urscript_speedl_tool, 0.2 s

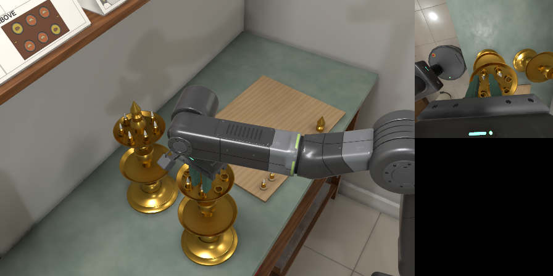R -45 793 632, 0 100 0, -77 0 64, 22. Base. Camera 1912, -3 72 70, 100 4 0

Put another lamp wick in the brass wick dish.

speedl(in_tool([-0.026, -0.008, -0.141, 0.00, 0.00, 0.04]), a=5)
rq_move(205)
set_base([0.000, 0.000, 0.00])
